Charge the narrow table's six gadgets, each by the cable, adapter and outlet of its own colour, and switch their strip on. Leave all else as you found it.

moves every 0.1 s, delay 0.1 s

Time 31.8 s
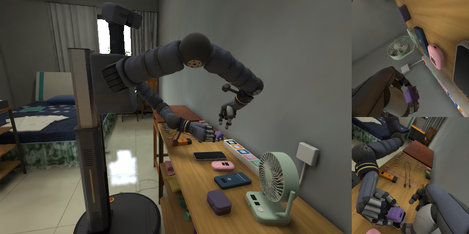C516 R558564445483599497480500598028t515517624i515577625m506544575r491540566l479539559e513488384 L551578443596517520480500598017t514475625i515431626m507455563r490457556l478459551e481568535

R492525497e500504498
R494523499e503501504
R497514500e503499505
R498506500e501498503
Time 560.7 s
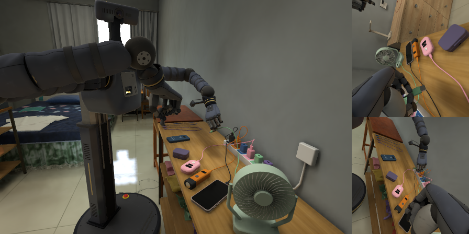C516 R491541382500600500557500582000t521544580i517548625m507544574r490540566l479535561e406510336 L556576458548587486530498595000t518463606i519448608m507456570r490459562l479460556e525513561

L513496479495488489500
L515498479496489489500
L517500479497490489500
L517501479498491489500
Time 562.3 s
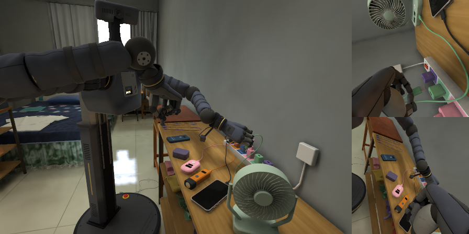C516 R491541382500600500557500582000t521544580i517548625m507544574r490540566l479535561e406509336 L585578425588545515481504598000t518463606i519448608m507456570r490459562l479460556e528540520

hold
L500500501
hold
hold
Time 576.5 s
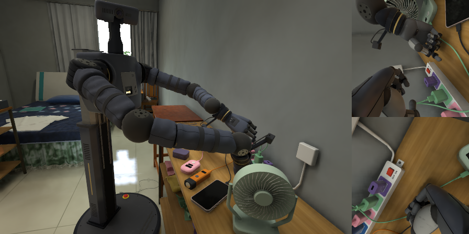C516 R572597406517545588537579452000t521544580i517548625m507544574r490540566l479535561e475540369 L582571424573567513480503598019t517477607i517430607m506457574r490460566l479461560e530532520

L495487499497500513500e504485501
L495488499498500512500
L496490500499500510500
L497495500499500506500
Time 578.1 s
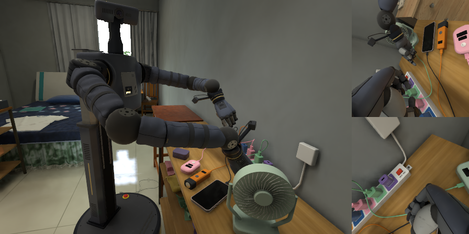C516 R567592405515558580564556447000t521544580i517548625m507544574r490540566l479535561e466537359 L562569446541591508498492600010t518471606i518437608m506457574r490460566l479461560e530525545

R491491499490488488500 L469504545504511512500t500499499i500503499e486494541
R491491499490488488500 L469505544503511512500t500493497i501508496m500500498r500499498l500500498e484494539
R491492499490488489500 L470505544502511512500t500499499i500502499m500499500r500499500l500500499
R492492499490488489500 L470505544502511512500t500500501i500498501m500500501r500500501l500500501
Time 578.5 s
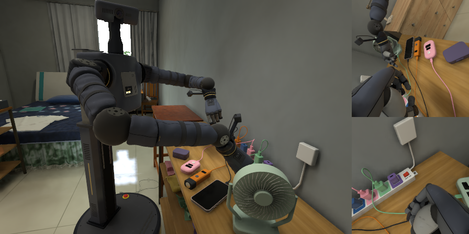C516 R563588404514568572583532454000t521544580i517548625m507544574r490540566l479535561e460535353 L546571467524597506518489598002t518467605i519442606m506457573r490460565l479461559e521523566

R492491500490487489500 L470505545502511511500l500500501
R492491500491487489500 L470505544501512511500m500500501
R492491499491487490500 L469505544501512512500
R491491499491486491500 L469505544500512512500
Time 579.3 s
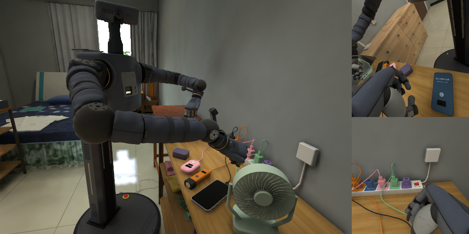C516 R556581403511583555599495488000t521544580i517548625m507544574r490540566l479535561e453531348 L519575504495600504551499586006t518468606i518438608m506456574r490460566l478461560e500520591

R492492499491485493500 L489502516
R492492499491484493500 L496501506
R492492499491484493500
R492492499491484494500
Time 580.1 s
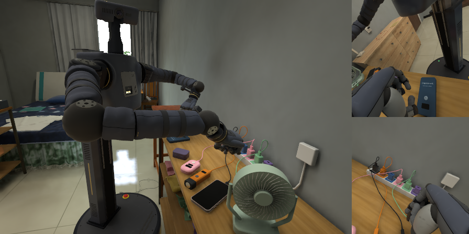C516 R549575402507593535590479538000t521544580i517548625m507544574r490540566l479535561e450530346 L515576510490599504556502583006t518468606i518438608m506456574r490460566l478461560e497519593

R491492499492483496500
R492491499492483496500
R492492499492483497500
R492491500492483498500e507492501
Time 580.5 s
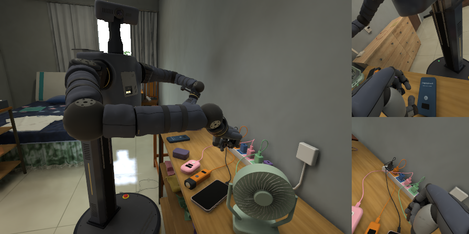C516 R545571401505597525576480562000t521544580i517548625m507544574r490540566l479535561e451529346 L515576510490599504556502583006t518468606i518438608m506456574r490460566l478461560e497519593

R492492500492482498500e507491501
R492492500492482499500
R492492499492482499500 L500499500
R492492499492482499500
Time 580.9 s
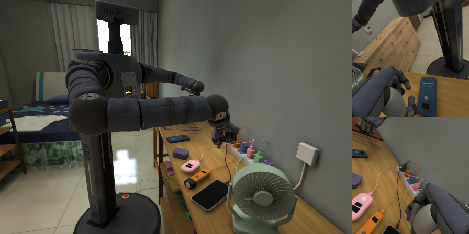C516 R542568400503599514557487581000t521544580i517548625m507544574r490540566l479535561e455526347 L515576510490599504556502583006t518468606i518438608m506456574r490460566l478461560e497519593

R492492499492483500500 L500500500
R492492500492483501500
R493493500493485501500
R494495500495488501500
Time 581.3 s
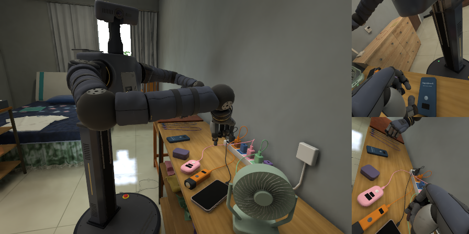C516 R539565399501600504537495593000t521544580i517548625m507544574r490540566l479535561e458523348 L515576509490599504556502583006t518468606i518438608m506456574r490460566l478461560e497519593

hold
R499499500
R500500500500500500500
hold
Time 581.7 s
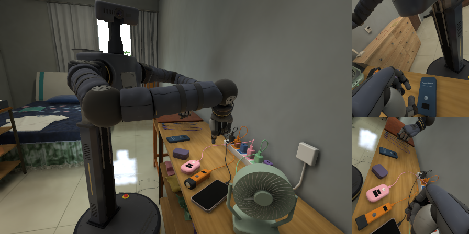C516 R537564399500600500526500596000t521544580i517548625m507544574r490540566l479535561e460522349 L515576509490599504556502583006t518468606i518438608m506456574r490460566l478461560e497519593

B500500501
B500500508
B500500522
B500500538
R500499502 L500500502 B500500552
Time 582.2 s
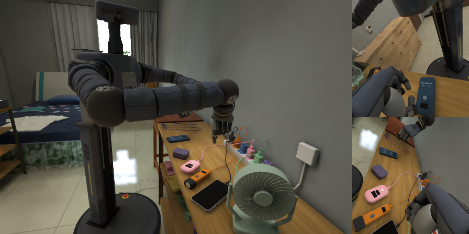C516 R540564404500600500522500597000t521544580i517548625m507544574r490540566l479535561e467522352 L514576513490599503552502585006t518468606i518438608m506456574r490460566l478461560e490519597

R501499503 B500500562
B500500568
R500500501500499500500 L499500501 B500500571
B500500571
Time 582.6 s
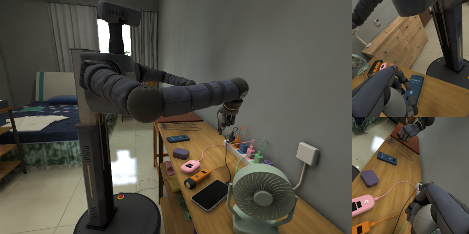C516 R552564429500600500504500600000t521544580i517548625m507544574r490540566l479535561e491522365 L505576531490599501535502593006t518468606i518438608m506456574r490460566l478461560e465519610

B500500568
B500500561
B500500550
R500500498 B500500536
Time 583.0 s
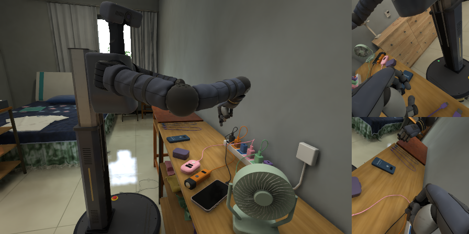C516 R558564454500600500485500599000t521544580i517548625m507544574r490540566l479535561e507522377 L494576546490599499519503598006t518468606i518438608m506456574r490460566l478461560e444519615

L501499498 B500500521
R500500497500501500500
hold
hold
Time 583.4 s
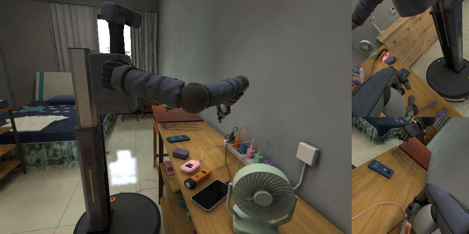C516 R559564463500600500479500598000t521544580i517548625m507544574r490540566l479535561e514522384 L489576551490599499511503599006t518468606i518438608m506456574r490460566l478461560e434519617

hold
hold
L500514501
L500529500
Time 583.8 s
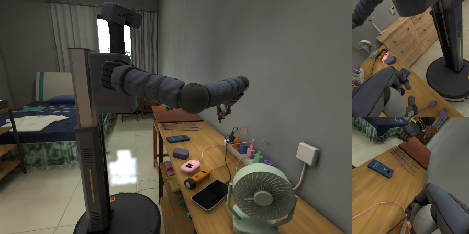C516 R559564463500600500479500598000t521544580i517548625m507544574r490540566l479535561e514522384 L489576551490599499511502599006t518468606i518438608m506456574r490460566l478461560e435519617

L500538500500501500500
L501541501
L501542502500501500500
L500539501
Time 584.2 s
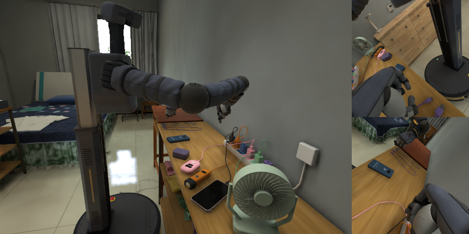C516 R559564463500600500479500598000t521544580i517548625m507544574r490540566l479535561e514522384 L490593552489599499512503599006t518468606i518438608m506456574r490460566l478461560e438525616

L500532500
L500523500
L500512500
L500504500
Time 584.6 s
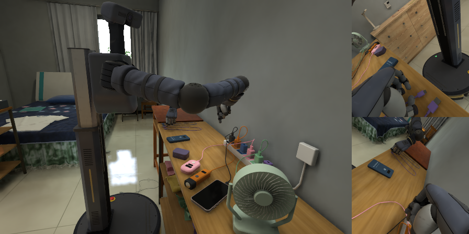C516 R559564463500600500479500598000t521544580i517548625m507544574r490540566l479535561e514522384 L490605552489599499513503599006t518468606i518438608m506456574r490460566l478461560e440530614

hold
hold
L499506500500499500500
L499511500500498500500
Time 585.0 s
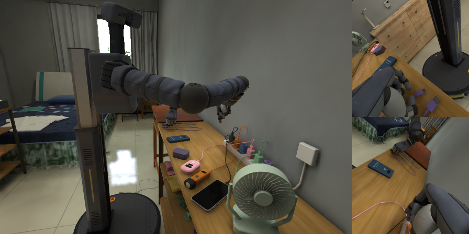C516 R559564463500600500479500598000t521544580i517548625m507544574r490540566l479535561e514522384 L490606552490599499513503599006t518468606i518438608m506456574r490460566l478461560e440530614

L499512500
L500510501
L500506500
L500503500
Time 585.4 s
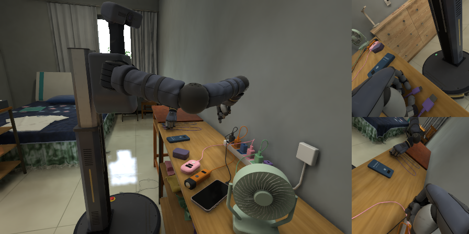C516 R559564463500600500479500598000t521544580i517548625m507544574r490540566l479535561e514522384 L489611552489599499511503599006t518468606i518438608m506456574r490460566l478461560e440532614

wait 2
Lt500496500i500504500
hold
Li500505500
Lt500497501i501505501
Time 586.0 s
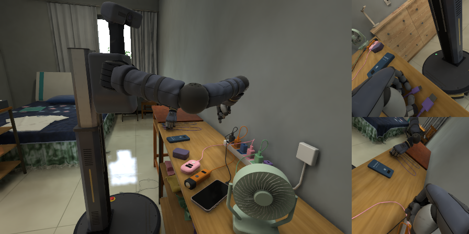C516 R559564463500600500479500598000t521544580i517548625m507544574r490540566l479535561e514522384 L489611552490599499511502599002t518466606i518441608m506456574r490460566l478461560e440532614

hold
Li501505500
Lt500501499i500502499
L500502500t501495496i501506495m500500498r500500498l500500498
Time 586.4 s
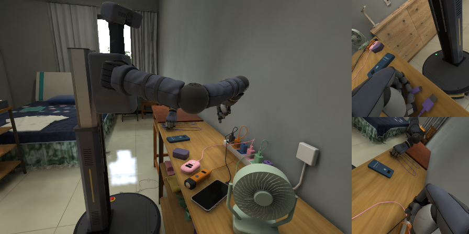C516 R559564463500600500479500598000t521544580i517548625m507544574r490540566l479535561e514522384 L489611552490599499511503599000t518464607i519445608m506456574r490460566l478461560e440532614

Lt501490494i502510493m500500497r500500497l501500497
Lt501488493i502511493m500500497
Lt501488494i502511495m500500497r500500497l501499497
Li502511494m500500497r500500497
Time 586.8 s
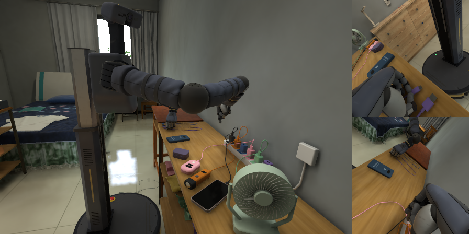C516 R559564463500600500479500598000t521544580i517548625m507544574r490540566l479535561e514522384 L489611552489599499511503599000t518462605i519448606m506456571r490460563l479461557e440532614

Lt501488494m500500497l501500498
Lt501487493i502512493m500500497r500500497l500500498
Lm500500497l500500498
hold
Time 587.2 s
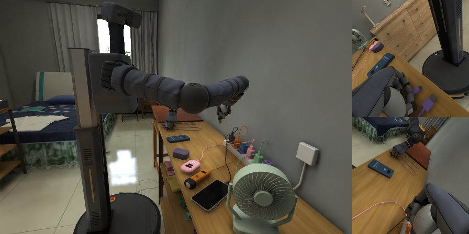C516 R559564463500600500479500598000t521544580i517548625m507544574r490540566l479535561e514522384 L489611552489599499511503599000t518462605i520448607m506456568r490460560l479460554e440532614

Lm500500497r500499497l500499498
hold
L500500500
L500498500m500499498r500499499l500499499
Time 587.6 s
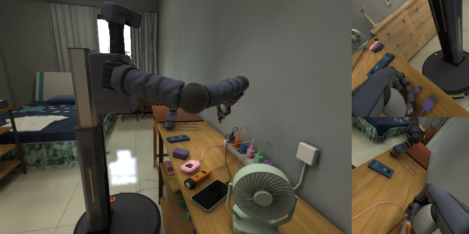C516 R559564463500600500479500598000t521544580i517548625m507544574r490540566l479535561e514522384 L489611552489599499511503599000t518462605i520448607m507456565r490459557l478459552e440532614

L500494501e500493502
L500488500
L500484500t501486492i502513492r500498499
L499481500
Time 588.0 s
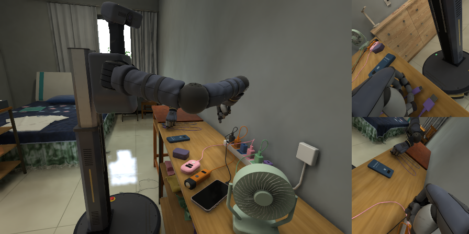C516 R559564463500600500479500598000t521544580i517548625m507544574r490540566l479535561e514522384 L490608552490599499511502599000t518462606i520448607m507455563r490459557l478458551e440530614

L500480500
L500487499
hold
hold
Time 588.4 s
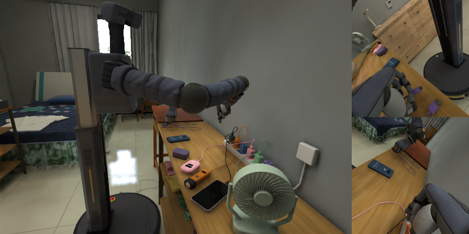C516 R559564463500600500479500598000t521544580i517548625m507544574r490540566l479535561e514522384 L489601552490599499511503599000t518462606i520449608m507455563r490457556l478458551e438527615

hold
hold
R498509505503496501500 L511492490500494500500
R497519511507491502500 L522485478500488500500
R497526514510488502500 L529481471501485500500
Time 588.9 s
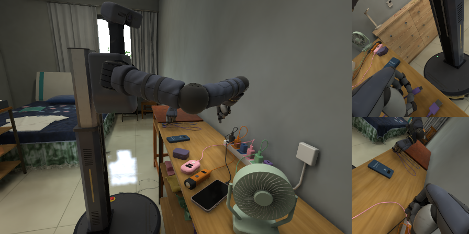C516 R559566465499600503475497597000t521544580i517548625m507544574r490540566l479535561e514525385 L492599549490599498505503600000t518462606i520449608m507455563r490457556l478458551e441528615

R497528515511487502500 L531481468501483501500
R495530517512486501500 L531482466501482500500
R494530517512486500500 L529485466500482500500
R495529517512486500500 L526489465500482500500e526503490
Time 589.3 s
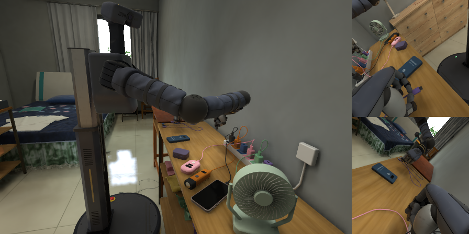C516 R557578472495598519457481588000t521544580i517548625m507544574r490540566l479535561e515536393 L506591535490599497481501598000t518462606i520449608m507455563r490457556l478458551e452530611

R496529517512486500500 L525494465500481500500e527503488
R496530517513487499500 L524497464500480500500
R495530516512487498500 L522499463500480500500
R495525514510489498500 L521500463500481500500
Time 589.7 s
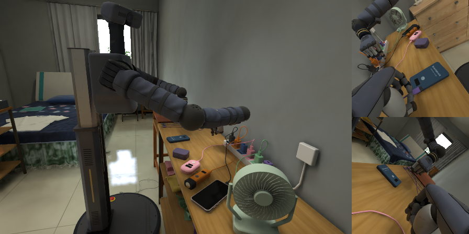C516 R555591480489593535441466573000t521544580i517548625m507544574r490540566l479535561e515545404 L517589520490599494454501589000t518462606i520449608m507455563r490457556l478458551e464532605

R496518511508492498500 L520501463500481499500
R498510506505496499500 L516504462500481500500
Re502498503 L511506459499481500500
L505510457499482500500
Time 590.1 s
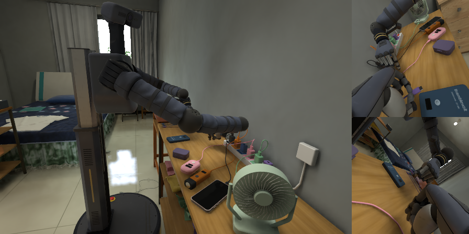C516 R553597484487589543433460563000t521544580i517548625m507544574r490540566l479535561e515548409 L524590506492599492434500575000t518462606i520449608m507455563r490457556l478458551e472537597

L499513457499483499500
L495515458499484499500
L493516459499486500500
L492518464499489500500e508524466
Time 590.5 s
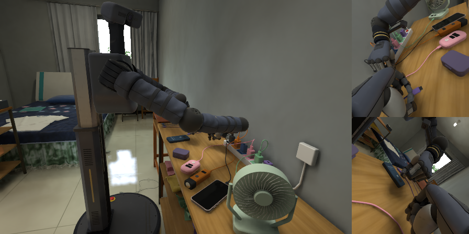C516 R553597484487589543433460563000t521544580i517548625m507544574r490540566l479535561e515547409 L525595487494599489418502557000t518462606i520449608m507455563r490457556l478458551e480549583

L492520470500493500500
L492521477500496500500
R500500500 L492521483
L492519487
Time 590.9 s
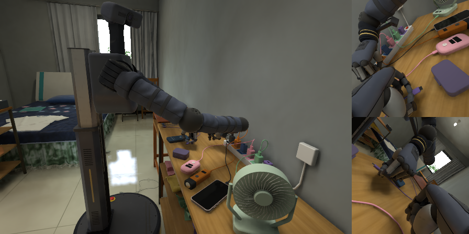C516 R553597484487589543433460563000t521544580i517548625m507544574r490540566l479535561e515547409 L522603474495599488411501546000t518462606i520449608m507455563r490457556l478458551e482558570

L494516490
L497509494
L498504498
hold
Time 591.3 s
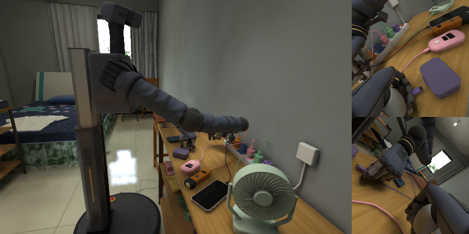C516 R553597484487589543433460563000t521544580i517548625m507544574r490540566l479535561e515547409 L519610469495599487411502546000t518462606i520449608m507455563r490457556l478458551e481563566

hold
L500499500502500500500
L501499500505500501500
L501499499506500502500
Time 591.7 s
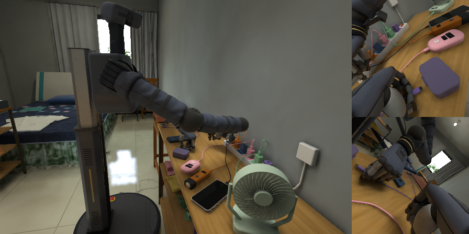C516 R553597484487589543433460563000t521544580i517548625m507544574r490540566l479535561e515547409 L519610469495599489411501546000t518462606i520449608m507455563r490457556l478458551e482562565

L500499500506500502500
L500499500506500501500
L500499500506500501500
L500500500506500502500
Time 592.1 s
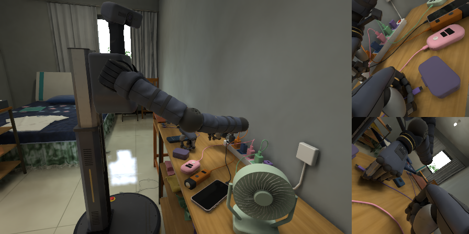C516 R553597484487589543433460563000t521544580i517548625m507544574r490540566l479535561e515547409 L519610470493600498411494546000t518462606i520449608m507455563r490457556l478458551e485561561

L500500500505500502500
L501499500503500501500
hold
hold
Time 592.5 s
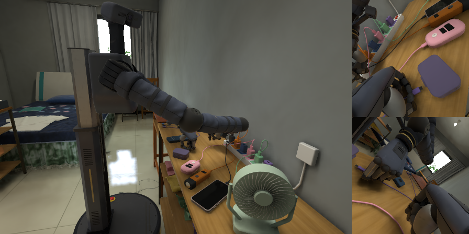C516 R553597484487589543433460563000t521544580i517548625m507544574r490540566l479535561e515547409 L519610470491599504411490545000t518462606i520449608m507455563r490457556l478458551e486560559

hold
hold
Re497507503
Re496511505
R500500500500499500500e495512507
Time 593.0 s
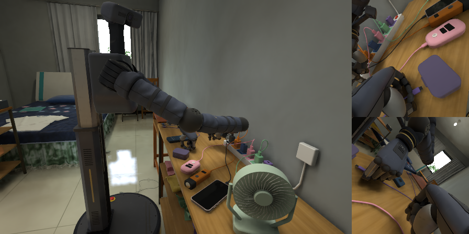C516 R553597484487589543433460563000t521544580i517548625m507544574r490540566l479535561e514550410 L519609470491599504412490545000t518462606i520449608m507455563r490457556l478458551e487560559

Re496507505
L500500500
hold
hold
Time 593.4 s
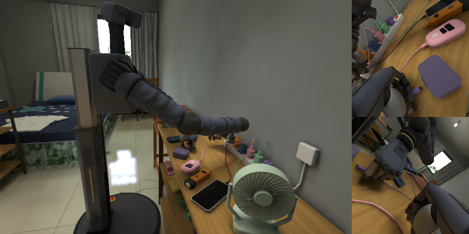C516 R553597484487589543433460562000t521544580i517548625m507544574r490540566l479535561e513551412 L519609470491599504411490545000t518462606i520449608m507455563r490457556l478458551e487560559

hold
R493489495498506501500
R486477490496512502500
R480468485496515502500
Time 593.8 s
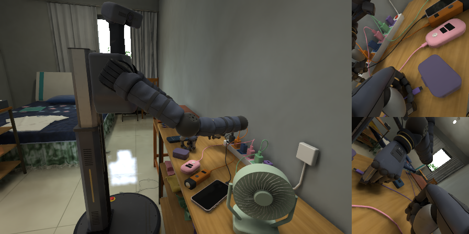C516 R552594483489590542437461567000t521544580i517548625m507544574r490540566l479535561e512552408 L520610470490599504412490545000t518462606i520449608m507455563r490457556l478458551e486560559

R476465483497517502500
R474466482497518502500
R472470481497518503500
R468476479497517503500
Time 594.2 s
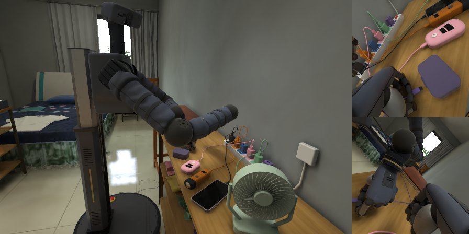C516 R542580475497592538457464583000t521544580i517548625m507544574r490540566l479535561e503551386 L519610470490599504412490545000t518462606i520449608m507455563r490457556l478458551e487560559

R466482476497518502500e467481451
R464492474498518502500e462478452
R464503474499518502500
R465513475499518501500
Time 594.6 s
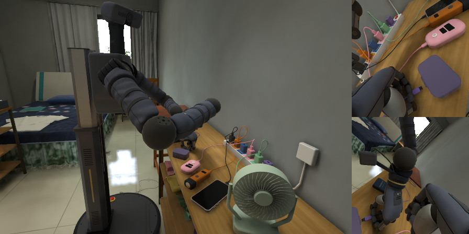C516 R526575463505594534485467593000t521544580i517548625m507544574r490540566l479535561e485541360 L519610470491599504412490545000t518462606i520449608m507455563r490457556l478458551e486560559

R467519477498518501500
R470525478499518501500
R472528480500517501500
R477528484500515500500
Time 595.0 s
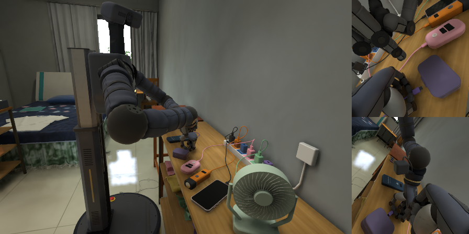C516 R513585453513595530511468594000t521544580i517548625m507544574r490540566l479535561e469530348 L519610470490599504412490545000t518462606i520449608m507455563r490457556l478458551e486560559

R483527488500512500500
R491524494500507500500
R497521497
R500517500
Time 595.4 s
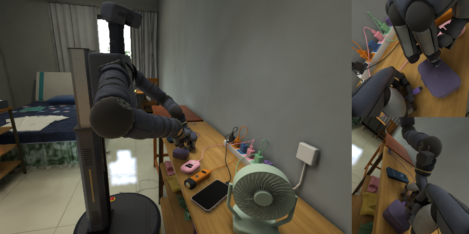C516 R509595449516594529522468592000t521544580i517548625m507544574r490540566l479535561e465528347 L519609470491599504411490545000t518462606i520449608m507455563r490457556l478458551e486560559

R500512500
R500509500
R500508500
R500511500
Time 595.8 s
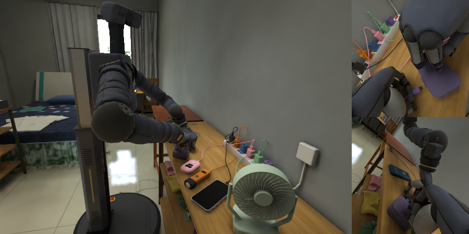C516 R509599450517594529522468592000t521544580i517547624m507544574r490540566l479535561e465531347 L519609470491599504411490545000t518462606i520449608m507455563r490457556l478458551e486560559

R500515500
R500517499
R500518498
R500518499
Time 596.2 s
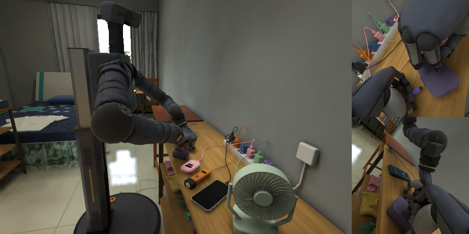C516 R509599450518594530522466592000t521544580i518545623m507544574r490540566l479535561e465531348 L519609470491599504411490545000t518462606i520449608m507455563r490457556l478458551e486560559

hold
R500518499
hold
hold
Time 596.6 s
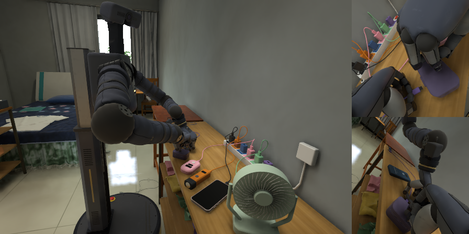C516 R509599450518594530521466592000t521544580i518544623m507544574r490540566l479535561e465532348 L519609470491599504411490545000t518462606i520449608m507455563r490457556l478458551e486560559

L503501500
L504501501
L504501501
hold
L502501499
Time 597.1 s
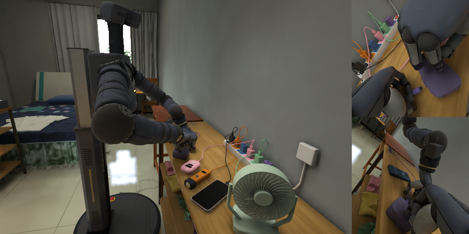C516 R509599450518594530521466592000t521544580i518544623m507544574r490540566l479535561e465532348 L520610470491599504411490545000t518462606i520449608m507455563r490457556l478458551e486560559

L501501498
L500501497
hold
L501501499
